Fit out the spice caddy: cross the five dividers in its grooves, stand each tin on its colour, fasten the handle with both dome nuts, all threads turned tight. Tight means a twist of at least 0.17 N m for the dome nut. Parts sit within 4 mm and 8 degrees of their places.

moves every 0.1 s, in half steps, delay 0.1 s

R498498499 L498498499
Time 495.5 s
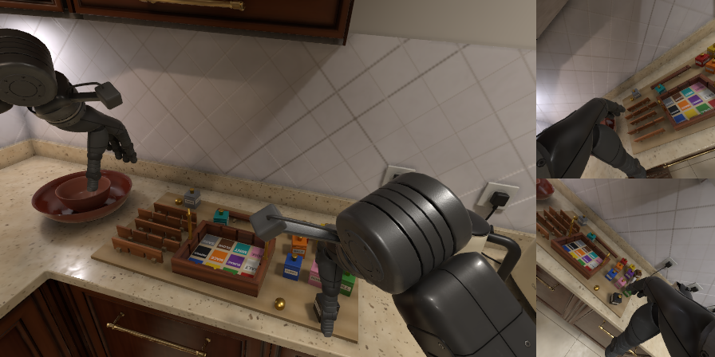C529 R528580318500600500513500599096t515488623i521606624m504606625r487607622l472604602e566575244 L431566369500600500487500401096t515512623i521394624m504394625r487393622l472396602e360549317

B504499496
B516495488
B530490476
B542487467
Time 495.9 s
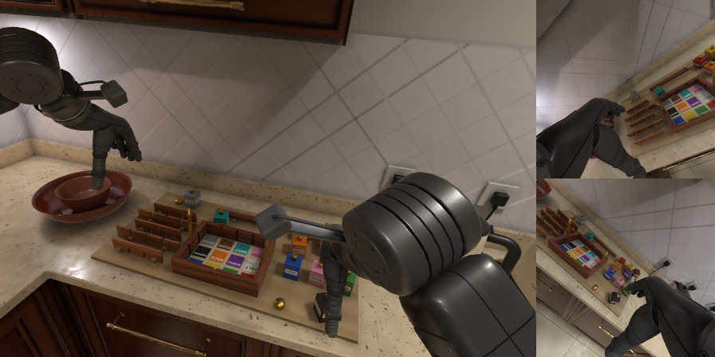C529 R532579318500600501517499599096t515488623i521606624m504606625r487607622l472604602e569575245 L437565372500600501483501401096t515512623i521394624m504394625r487393622l472396602e366549325

B548485463
L504504509 B546485465
R497496497 B538487470
B525492480
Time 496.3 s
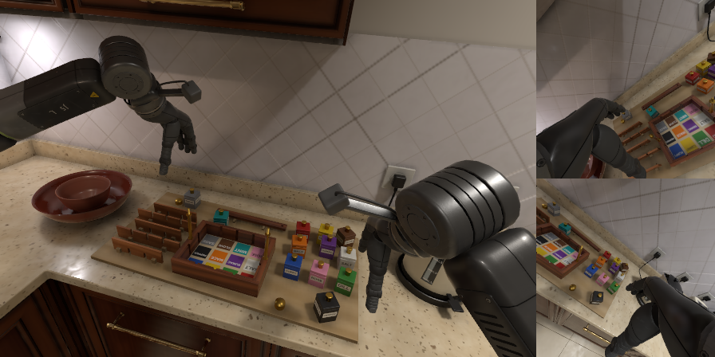C529 R551581329499600499526501596096t515488623i521606624m504606625r487607622l472604602e578575248 L462567392499600499474499404096t515512623i521394624m504394625r487393622l472396602e384549349

hold
hold
hold
hold
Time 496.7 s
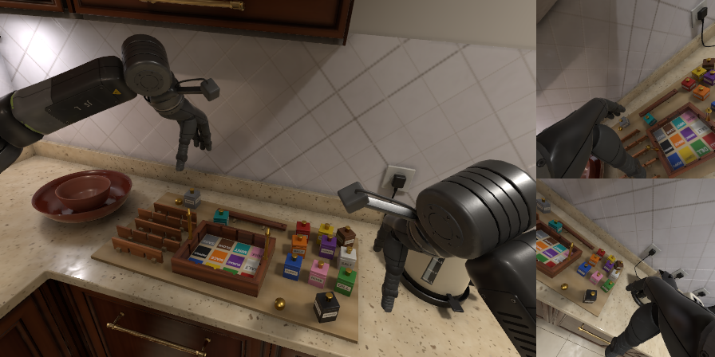C529 R552579326500600500528500596096t515488623i521606624m504606625r487607622l472604602e579575248 L463565391500600500472500404096t515512623i521394624m504394625r487393622l472396602e385549351

hold
hold
hold
hold
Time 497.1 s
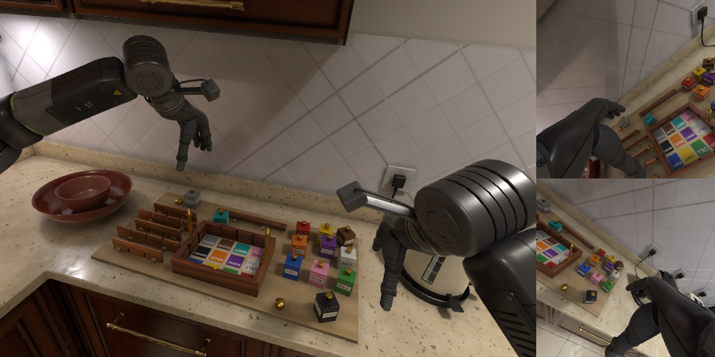C529 R553580328500600500528500596096t515488623i521606624m504606625r487607622l472604602e579575249 L465566393500600500472499404096t515512623i521394624m504394625r487393622l472396602e387549351

hold
hold
hold
L500498500
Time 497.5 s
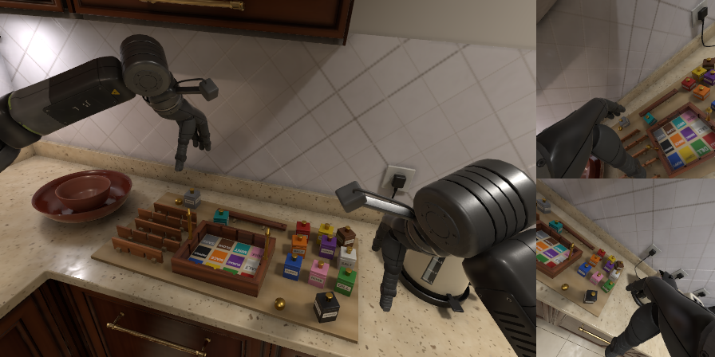C529 R552579328500600500528500596096t515488623i521606624m504606625r487607622l472604602e579575249 L464566392500600500472500404096t515512623i521394624m504394625r487393622l472396602e386549351

R498496501e500508506 Le504504499
Re500516515 L498496499e506510498
Re499522521 Le510514497
Re500526523 L495494497e512516497
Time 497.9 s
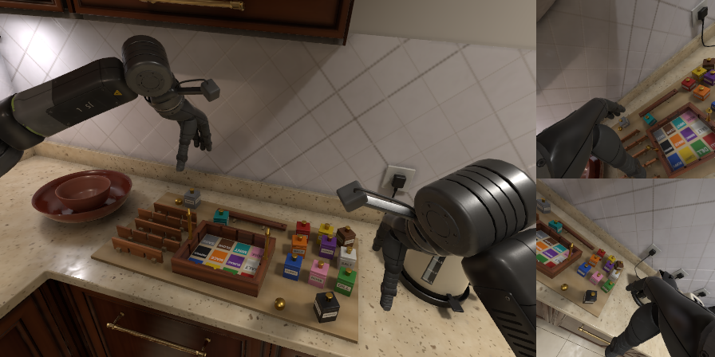C529 R552579328500600500528500596096t515488623i521606624m504606625r487607622l472604602e579578251 L464566392500600500472500404096t515512623i521394624m504394625r487393622l472396602e387551351

Re499528527 Le512518497
Re499528527 Le514518498
R498498499e499526527 L498498499e512518499
Re498522523 Le512518499
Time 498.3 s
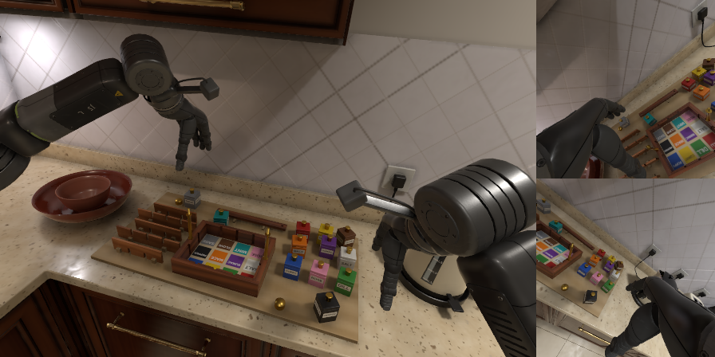C529 R553580328500600500528500596096t515488623i521606624m504606625r487607622l472604602e579583257 L464566392500600500472500404096t515512623i521394624m504394625r487393622l472396602e390555351

Re499518521 Le510514499
R498498499e500514515 L497500497e508510500
hold
L498500499
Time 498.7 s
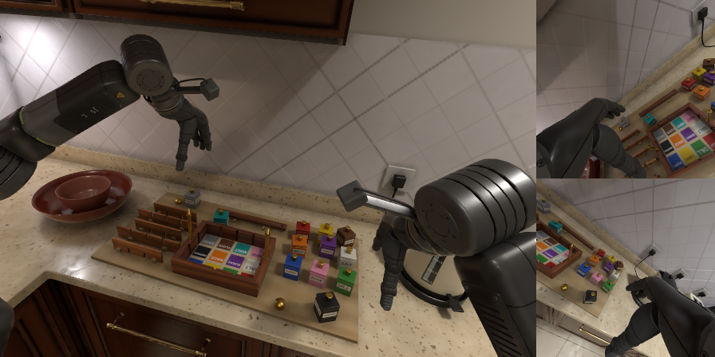C529 R553580328500600500528500596096t515488623i521606624m504606625r487607622l472604602e579586260 L464566392500600500472500404096t515512623i521394624m504394625r487393622l472396602e391557351

hold
hold
L496500499
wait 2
Ri498500500m500487500r500495501
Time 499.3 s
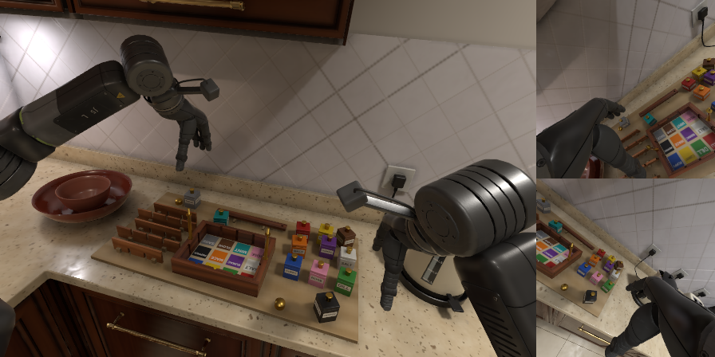C529 R553580328500600500528500596096t515488623i521606624m504606625r487607622l472604602e579586260 L464566392500600500472500404096t515512623i521394624m504394625r487393622l472396602e391557351

Ri496500500m500461491r500472499l501485506
Ri495500500m501443468r501440477l505454502
Rm502453454r502441452l507437478
Ri498500500m502477460r505466447l506452454
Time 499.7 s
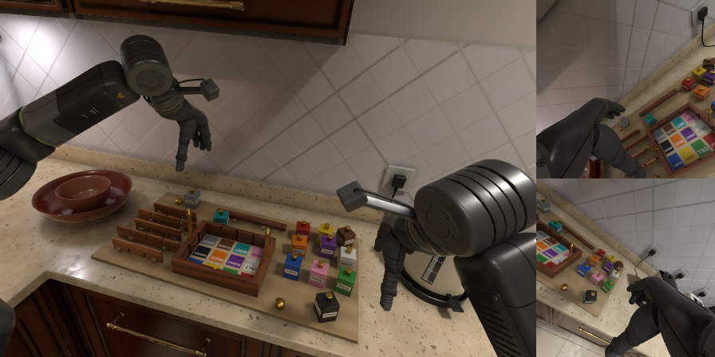C529 R553580328500600500528500596078t515488623i517605624m505556606r485559611l473572609e579586260 L464566392500600500472500404096t515512623i521394624m504394625r487393622l472396602e391557351

Rr503492467l504481457
Rm501499492r500499492
Rr500500498l501500496
Rr499500498l501500498
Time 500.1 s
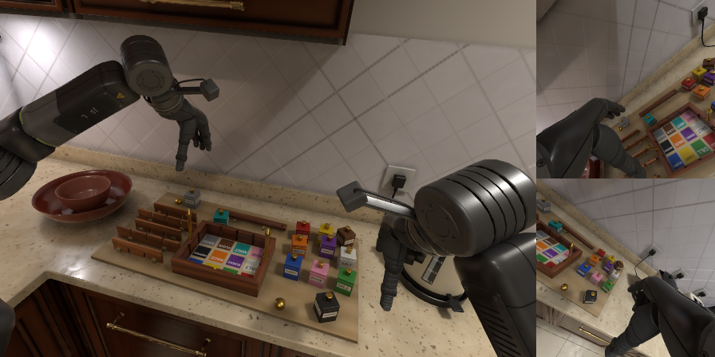C529 R553580328500600500528500596072t515488623i516605624m506544575r491539569l478539561e579586260 L464566392500600500472500404096t515512623i521394624m504394625r487393622l472396602e391557351

Li501500500r500505501
Rl500501498 Lm501500500r500528499l501515506
Li502500500m502500500r501560478l505546502
Lr502559452l507563478
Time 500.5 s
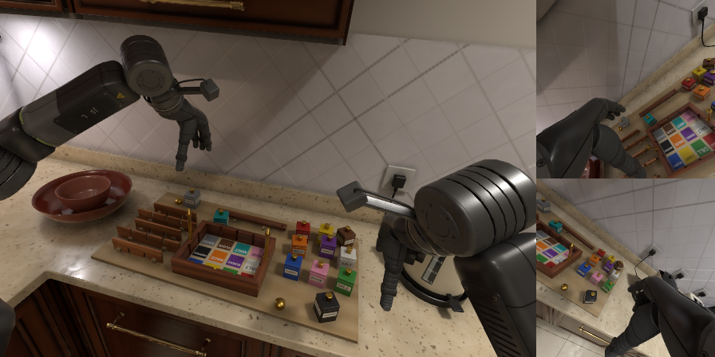C529 R553580328500600500528500596072t515488623i516605624m507543574r490540566l479539560e579586260 L464566392500600500472500404096t515512623i522395624m504394625r487411622l472404606e391557351

Lr504535447l506548454
Ll504520457
Lr500500488l500501478
Lr500500497l501500496
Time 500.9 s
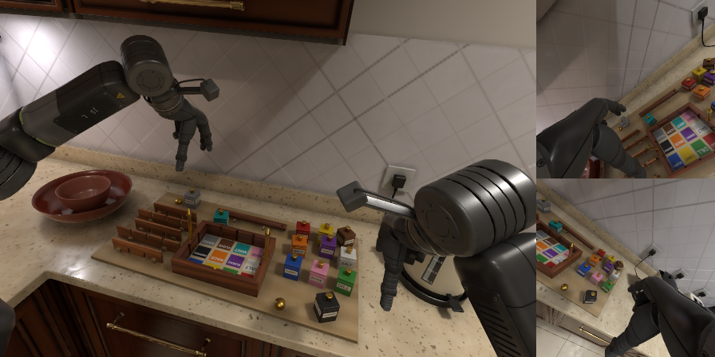C529 R553580328500600500528500596072t515488623i516605624m507543574r490540566l479539560e579586260 L464566392500600500472500404096t515512623i523394624m506394625r490460567l479462562e391557351

Ll501500498
L499500498499500498500l501500498
L502500499499502496500l500500499
L506502500498504492500l500499499
L508504500499504490500e492504502
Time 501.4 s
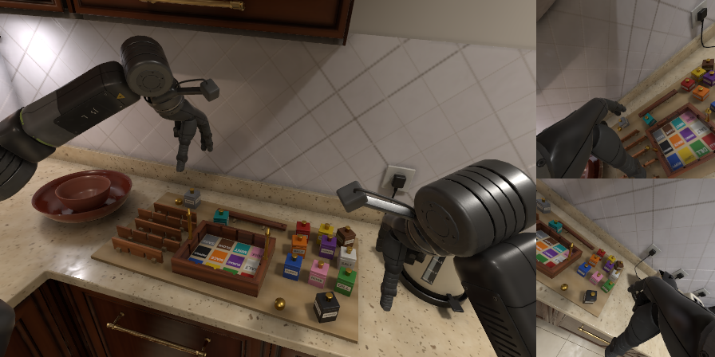C529 R553580328500600500528500596072t515488623i516605624m507543574r490540566l479539560e579586260 L465566392501600499471500404096t515512623i523394624m506394625r490460566l479462561e391558351

L512508499498504486500e488502501
L516506500497506482500e486506502
L520508499494508479500e485510504
L524508498493508475500e483512505
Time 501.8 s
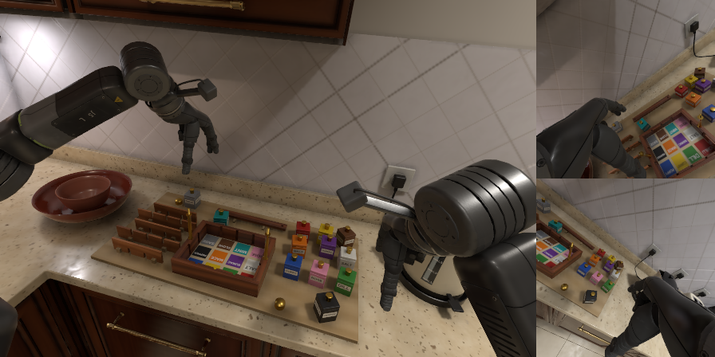C529 R553580328500600500528500596072t515488623i516605624m507543574r490540566l479539560e579586260 L469568393512599497468501405096t515512623i523394624m506394625r490460566l479461560e388559352

L528508495492508471500e479514506
L530506494491508467500e474516505
L529504492488508464500e472518505
L529502490485506460500e472518505
